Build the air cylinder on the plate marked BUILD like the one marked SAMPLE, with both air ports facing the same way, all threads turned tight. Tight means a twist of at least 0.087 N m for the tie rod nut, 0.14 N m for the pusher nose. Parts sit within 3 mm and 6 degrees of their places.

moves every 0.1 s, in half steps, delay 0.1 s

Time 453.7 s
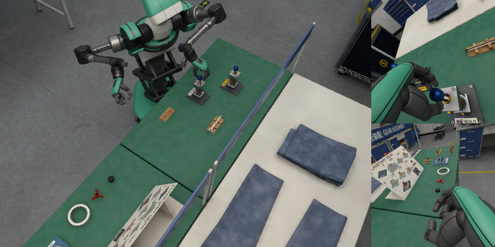C557 R428827495559567456440501420007t517532606i518563608m507543574r490540566l479539559e353828585 L529847561500600500403500525031t515476624i523430625m506431625r490460566l479461559e552792637

Lt499497500i500502500m501502500
Lt499495500i500504500m501504500
Lt500495500i500504500
L502500499t500501500i500504500m500504500
Lt500501500i500504500m500504500
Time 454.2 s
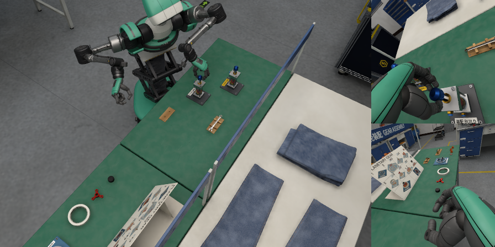C557 R428827495559567456440501420007t517532606i518563608m507543574r490540566l479539559e353828585 L529847561500600500403500525025t515473625i523433625m507434625r490460566l479461559e552792637

Li500504500m500504500
Li500505500m500504500
Li500505500m499500500
Lt501494499i500501500m500501500
Lt501488497i499502498m500503498r500499498l500500499
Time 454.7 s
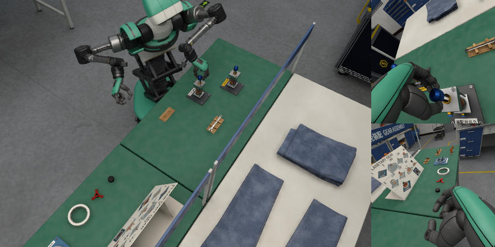C557 R428827495559567456440501420007t517532606i518563608m507543574r490540566l479539559e353828585 L530847560500600500403500525022t515475625i524438626m506438625r490460566l479461559e552792637

Lt501487497i499503498m500504498r500500497l501500497
Lt501491498
L501498502500504500500t501490498i499505499r500500497
L501498502500526500500r500500497l500500498
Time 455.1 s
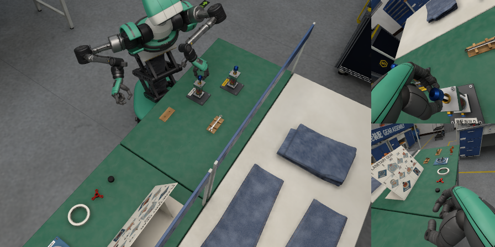C557 R428827495559567456440501420007t517532606i518563608m507543574r490540566l479539559e353828585 L529847560500600500403500526020t515473624i524437625m506438625r490460563l479461556e553792637

L500498500498550501500l500500498
L500498500498566501500m500504499r500500497l500500498
L498500501500572500500t500489497l500499498e545510549
L498500501500578500500i499506498r500499497l500499498
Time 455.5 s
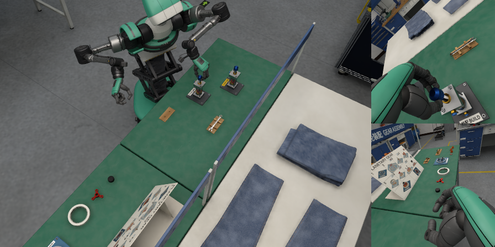C557 R428827495559567456440501420007t517532606i518563608m507543574r490540566l479539559e353828585 L529847560501600500420500560020t516473624i523437625m506438625r491460560l479460554e559793643

L497500499499586503500t500488497i499507498m500505498l500499498
L497500499499590503500t500487496i499508497m500506497l500499498e549538552
L498500501498594501500t500487497r499499499
L496500502500596500500i499507498r499499499l500499499
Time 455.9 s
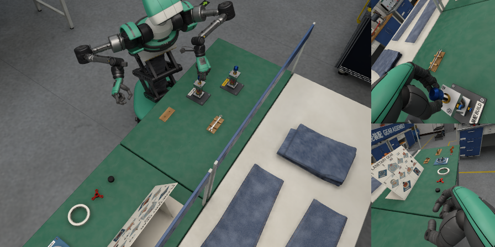C557 R428827495559567456440501420007t517532606i518563608m507543574r490540566l479539559e353828585 L529848560500600500472500596019t515472624i523437625m506438625r491459557l478459552e569799654

L498500501500598500500
L497500499498600501500
L497500499498600501500t502487497r500499499e505544479
L498500501498598501500
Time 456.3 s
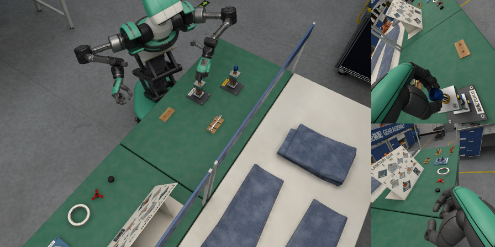C557 R428827495559567456440501420007t517532606i518563608m507543574r490540566l479539559e353828585 L529848560500600500552500585019t514472624i523438625m507438624r490458556l478458551e575813656

L497500499498596501500
L497500499500592500500
L498498501500588500500
L498498501500582500500e459508433
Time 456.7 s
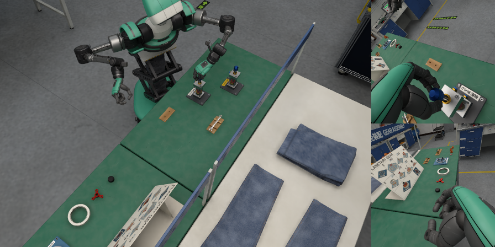C557 R428827495559567456440501420007t517532606i518563608m507543574r490540566l479539559e353828585 L529848560500600500592500540019t515473624i523438625m507439624r490458556l478458551e572819647

L498498501499578498500
L498498501499570498500
L500498500500560500500e453492452
L500498500500536500500
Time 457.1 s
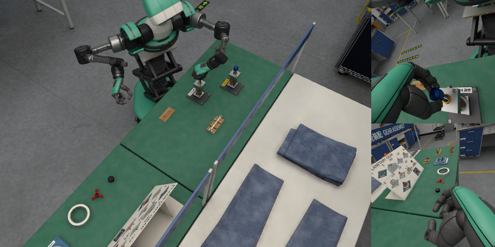C557 R428827495559567456440501420007t517532606i518563608m507543574r490540566l479539559e353828585 L528848560498600500598502481019t516472624i523438625m507438624r490458556l478458551e561820631

L498496501501514497500
hold
hold
L500498500t500490497i499505498m499504499
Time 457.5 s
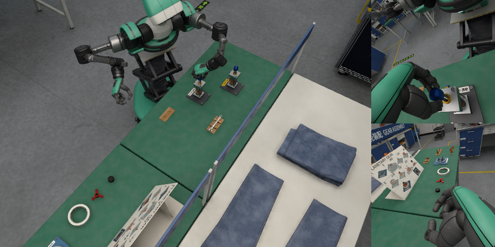C557 R428827495559567456440501420007t517532606i518563608m507543574r490540566l479539559e353828585 L528848560499600500597501475020t516472624i523438625m507438625r490458556l478458551e559819629

L500500500498496501500t500497499i500502499m500501499
L500498500500470500500t500501500i500499500m500499500
L500498500502442499500t500501500i500499500
L501498502499426498500t500502500i500498500m500498500e553496565
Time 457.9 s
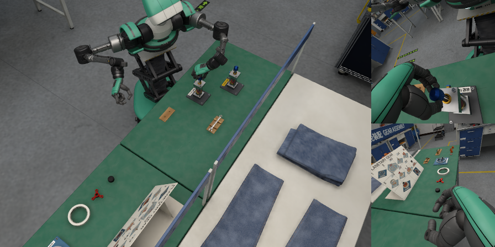C557 R428827495559567456440501420007t517532606i518563608m507543574r490540566l479539559e353828585 L528848560500600500600500496023t515474624i524436625m507437625r490458556l478458551e564820634

L501500502499418498500t501502500i500498500m500497500
L501500502500410500500t501504500i500495500m500494500r500501501l500501501
L501500502500404500500t500502500r500503503l500500503e538478575
L501498502498400501500t499500500m500496501r500502506l500501504
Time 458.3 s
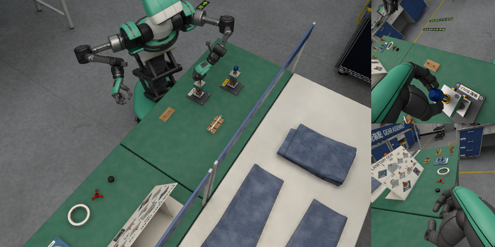C557 R428827495559567456440501420007t517532606i518563608m507543574r490540566l479539559e353828585 L529848560501600501581499559031t516477624i524432625m507432625r490459557l478459552e573817649

L501498502498398501500l501503504
L499498503500398500500i500499500l501502505e502448539
Re501504497 L498498501500398500500r500500502l500500503
L500498500500396500500r500500502l500500503e477438498
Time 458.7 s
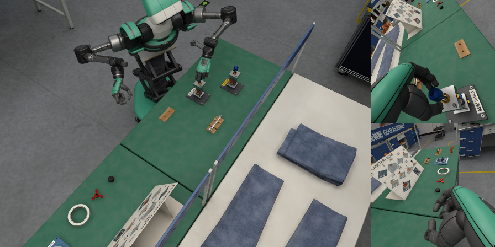C557 R428826495559567456440501420007t517532606i518563608m507543574r490540566l479539559e352828585 L529847560501600500527500596031t515476624i524430625m507430626r490460562l479461557e575810657

R500502500500500500500 L503504501503394501500r500500502
L502496499500394500500r500500502e453440461
L501500502502396499500r500500502
L503498501501402497500
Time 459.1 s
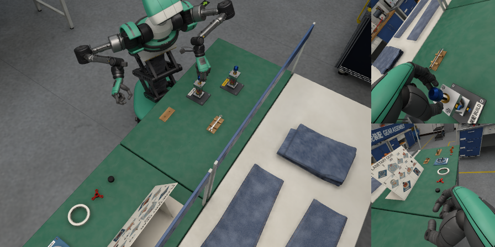C557 R428827495559567456440501420007t517532606i518563608m507543574r490540566l479539559e353829585 L529848560499600500443500582031t515476624i524430625m507430626r490460565l478461559e565795651

L503498501501410497500e439468441
L501498502504418498500
L501498502504426498500
L500500500502448499500
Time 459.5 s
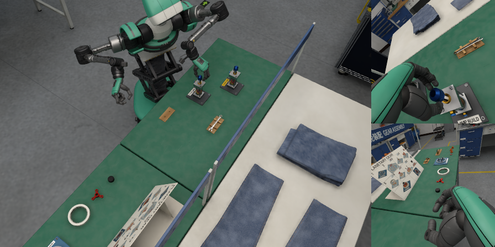C557 R428827495559567456440501420007t517532606i518563608m507543574r490540566l479539559e353829585 L530847560500600500406500534031t515476624i524430625m507430626r490460566l478461559e554791640

L498500501
hold
hold
hold
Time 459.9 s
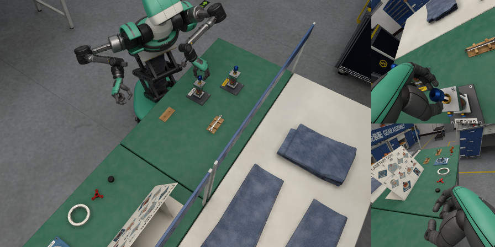C557 R428827495559567456440501420007t517532606i518563608m507543574r490540566l479539559e353829585 L529847561500600500403500525031t515476624i524430625m507430626r490460566l478461559e552791638

hold
Lt500496500i500504500m500505500
Lt500494500i500505500m500506500
Lm500506500
Lt500501500i500505500m500506500
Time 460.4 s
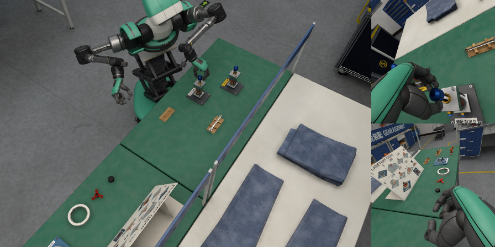C557 R428827495559567456440501420007t517532606i518563608m507543574r490540566l479539559e353829585 L529847560500600500403500525024t515474625i524434625m507435626r490460566l478461559e552791638

R500500500 Lt500501500i500505500m500506500
Li500505500m500501499
Lt501493499i500501500m500502499
Lt501486497i499502499m500503498r500499498l501500498
Lt501484496i499503498m499505498r500500497
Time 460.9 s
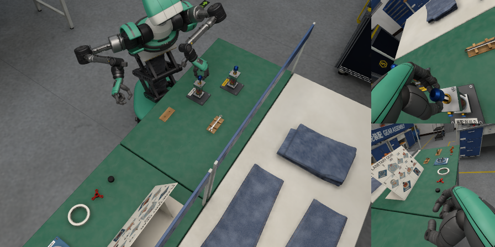C557 R428827495559567456440501420007t517532606i518563608m507543574r490540566l479539559e353829585 L529847560500600500403500525022t515474625i524437626m507438626r490460566l478461559e552791638

Lt501488497l501499497
Lr500500497
Lm500505498r500500497l501499498
L502498499500506500500l500500498
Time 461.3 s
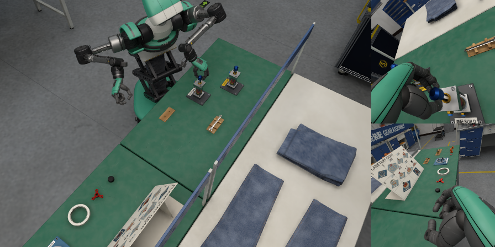C557 R428827495559567456440501420007t517532606i518563608m507543574r490540566l479539559e353829585 L529847561500600500403500525020t515472624i524436625m506438625r490460561l479460556e552791638

L502498499500530500500r500500497l500500498
L500500500500554500500e534500536
L500500500498566501500t501488497i499505499m500505498r500499497l500499498
L500500500498574501500t500490497l500499498
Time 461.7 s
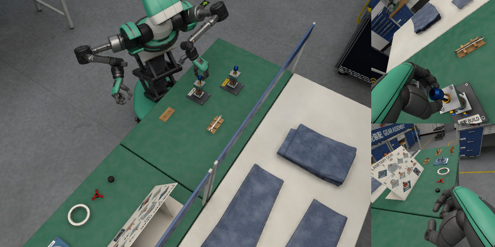C557 R428827495559567456440501420007t517532606i518563608m507543574r490540566l479539559e353828585 L529847560501600500417500556020t515472624i524436625m506439625r490460559l479460553e558792644

L497500499500580500500l500499498e551524552
L497500499500586500500r500499499
L497500499499590503500t500490498l500499499
L497500499499594503500e541544542
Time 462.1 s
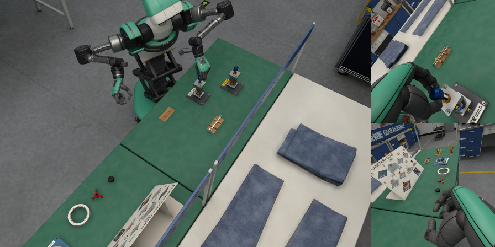C557 R428827495559567456440501420007t517532606i518563608m507543574r490540566l479539559e353828585 L529848560500600500467500594020t514472624i523437625m506438625r490458557l478459551e569799655

L497500499498598501500r499499499
L496500500498598501500t501488497
L498500501500598500500t501486496i499506498m500506498r500499499
L498500501500600500500t502485496
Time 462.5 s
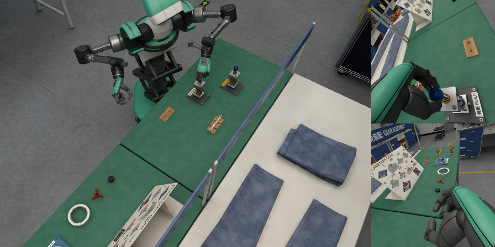C557 R428827495559567456440501420007t517532606i518563608m507543574r490540566l479539559e353828585 L529848560500600500530500595020t514472624i523437625m506438625r490458556l478458551e574807658

L497500499498598501500e494544458
L497500499498596501500m500507497
L498498501498592501500
L498498501500588500500e464514433
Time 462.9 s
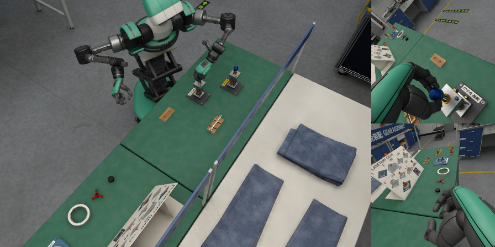C557 R428827495559567456440501420007t517532606i518563608m507543574r490540566l479539559e353829585 L529848560500600500586500552019t514472624i523437625m506439625r490457556l478458551e573817650

L496498502499582498500
L496498502499576498500
L498498501500570500500
L498498501502556499500e454490454
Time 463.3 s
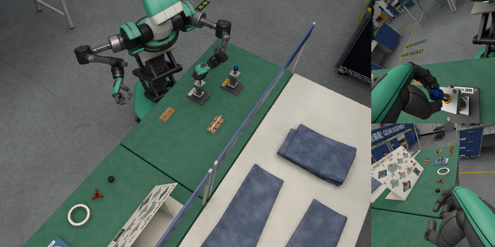C557 R428827495559567456440501420007t517532606i518563608m507543574r490540566l479539559e353829585 L529848560499600499600501495019t515472624i523437625m506439625r490457556l478458551e565820636

L498496501501532497500
hold
hold
L498498501t500487496m500505498
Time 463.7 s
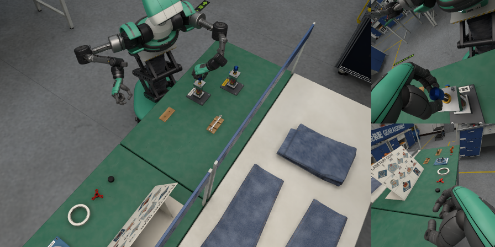C557 R428827495559567456440501420007t517532606i518563608m507543574r490540566l479539559e353828585 L528848560499600500597501475019t515472624i523437625m506439625r490457556l478458551e559819630

L500500500500494500500t500494499i500503499m500502499
L500498500500470500500t500501500i500499500m500499500
L499498503500444500500t500501500
L499498503500426500500t500502500i500498500m500498500
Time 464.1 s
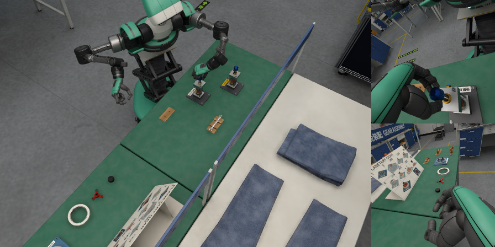C557 R428827495559567456440501420007t517532606i518563608m507543574r490540566l479539559e353828585 L528848560500600500599500490022t515474625i524436625m506438625r490457556l478458551e561819632

L501500502502418499500t501501500i500497500m500498500e550490571
L501500502500410500500t501503500i500496500m500496500
L501500502500402500500t501503500i500496500m500494500r500500503l501502502
L501498502500398500500t500502500r500501504l500501503e525464568
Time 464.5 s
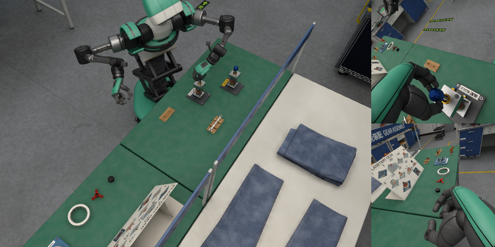C557 R428827495559567456440501420007t517532606i518563608m507543574r490540566l479539559e353829585 L529848560500600500580500559029t515477625i524432625m506434625r490457556l478458551e573817650

L501498502500398500500t500499500r500502507l501502506
L501498502500400500500t500499500r500501504l500501503
L501500502500400500500m500499500r499500504l501502503e488442520
L500498500500396500500r500500502l500501503
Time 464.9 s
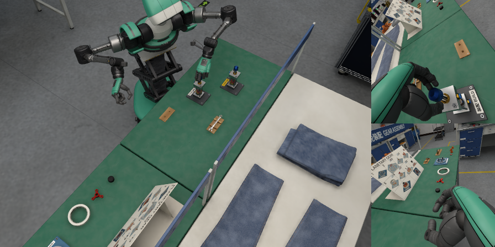C557 R428827495559567456440501420007t517532606i518563608m507543574r490540566l479539559e353828585 L529848560500600500527500596031t515477625i524430625m506431625r490459562l479460556e575809658

L500498500502394499500r500500502
L500498500501394497500r500500502e452442459
L503498501501396497500
L503498501501402497500r500501501e441460442
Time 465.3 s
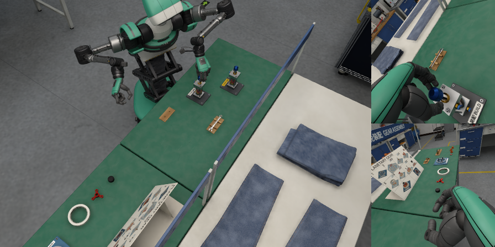C557 R428827495559567456440501420007t517532606i518563608m507543574r490540566l479539559e353829585 L529848560500600500443500582031t515477625i524430625m506430625r490459565l478461559e565794651

L503498501502410499500r500501501
L501500502502418499500e442480444
L500500500502426499500
L500498500502450499500
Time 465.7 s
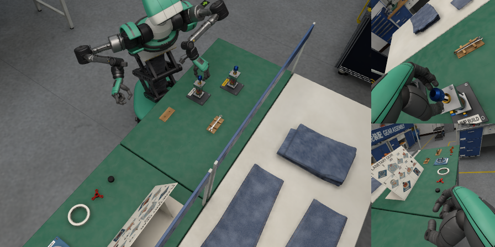C557 R428827495559567456440501420007t517532606i518563608m507543574r490540566l479539559e353828585 L529847560500600499406500534031t515477625i524430625m506430625r490460566l478461559e553790640

L499500503502478499500
hold
hold
hold
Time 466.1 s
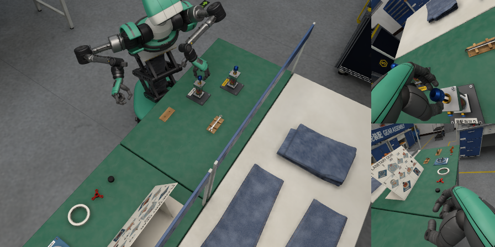C557 R428827495559567456440501420007t517532606i518563608m507543574r490540566l479539559e353828585 L529847561500600500403500525031t515477625i524430625m506430625r490460566l478461559e551790638

hold
Lt500496500i500503500m500504500
Lt500494500i500504500m500505500
L500498500i500504500m500505500
Lt499500500i500504500m500505500
Li500504500m500505500
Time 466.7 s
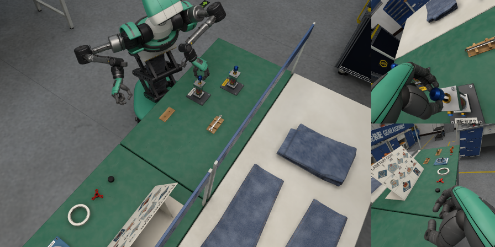C557 R428827495559567456440501420007t517532606i518563608m507543574r490540566l479539559e353828585 L529847561500600500403500525024t515474625i524434625m506435625r490460566l478461559e551790638

Li500505500m500505500
L500500500t500496499i500501500m500501500
Lt501490498i499501499m500501499r500500499
Lt501485497i499503499m500503498r500500497l501499498
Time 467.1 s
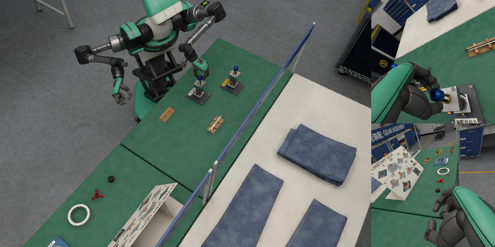C557 R428827495559567456440501420007t517532606i518563608m507543574r490540566l479539559e353828585 L529847560500600500403500525022t515475625i524437626m506438626r490460566l478461559e551790638

Lt501485496i499505498m500505497
Li499506498m500506497r500500497l501499497
Lt501486496i499507498m500507497r500500497
L502498499500508500500l500500498
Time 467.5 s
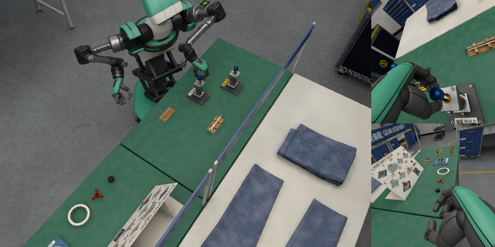C557 R428827495559567456440501420007t517532606i518563608m507543574r490540566l479539559e353828585 L529847561500600500403500525020t515472624i523436625m506438625r490460563l479460556e551790638

L500498500500530500500t502485496r500500497l500500498
L500500500500554500500i499507498l500500498e534500536
L500500500498568501500r500499497l500499498
L499500498498574501500r500499497l500499498
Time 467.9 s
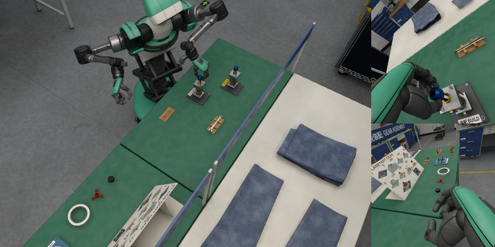C557 R428827495559567456440501420007t517532606i518563608m507543574r490540566l479539559e353828585 L529848560501600500418500557020t515472624i523436625m506439625r490460559l479460554e558790644

L497500499498580501500e550524551
L497500499501586502500
L497500499501590502500t501485496r500499499l500499499
L496500500498594501500e543548541
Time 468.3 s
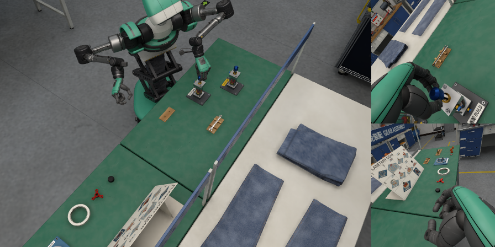C557 R428827495559567456440501420007t517532606i518563608m507543574r490540566l479539559e353828585 L529848560500600501467499594020t515472624i523437625m506438625r490459557l478459552e569798655

L496500500498596501500
L496500500498598501500r499499499l500500499
L497500499498600501500
L497500499498600501500e506548477
